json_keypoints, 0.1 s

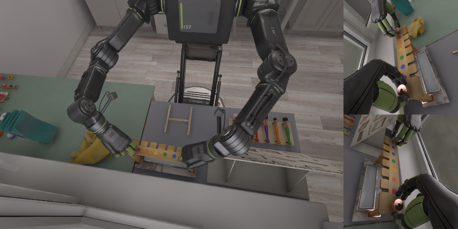R 634 -194 217, 0 1 -100, 43 90 1, 33, tips 15 23 125, 24 71 126, 6 71 125, -10 40 66, -21 39 60. L 634 56 216, -1 0 -100, -26 97 0, 19, tips 16 -30 124, 23 -63 125, 7 -65 125, -10 -41 57, -22 -42 52. Base. Camera 819 71 871, -46 -17 -87, -20 98 -8
{"right": {"points": [633.2, -195.1, 336.6, 622.3, -217.7, 216.3, 645.2, -170.1, 216.9], "thumb": [14.8, 23.0, 124.5], "index": [24.0, 70.8, 125.6], "middle": [5.9, 70.8, 125.1], "ring": [-9.7, 39.8, 66.4], "little": [-21.2, 38.8, 59.9]}, "left": {"points": [634.3, 56.6, 336.2, 628.7, 75.2, 216.2, 638.6, 37.7, 216.2], "thumb": [16.2, -29.8, 124.0], "index": [23.4, -62.5, 125.0], "middle": [6.6, -64.7, 125.2], "ring": [-9.7, -41.2, 57.0], "little": [-21.7, -41.6, 51.6]}, "base": [0.0, 0.0, 0.000]}

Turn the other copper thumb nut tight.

{"right": {"points": [632.8, -195.1, 336.2, 622.2, -218.9, 216.1, 644.3, -170.8, 216.3], "thumb": [14.7, 23.2, 124.5], "index": [23.9, 70.6, 125.6], "middle": [5.9, 70.9, 125.1], "little": [-21.1, 38.8, 60.0]}, "left": {"points": [634.1, 55.6, 335.9, 633.3, 67.4, 215.9, 635.1, 43.8, 215.9], "thumb": [15.3, -42.9, 120.0], "index": [22.7, -58.4, 123.9], "middle": [6.4, -56.7, 122.3], "ring": [-9.8, -41.2, 57.0], "little": [-21.5, -41.9, 51.2]}}
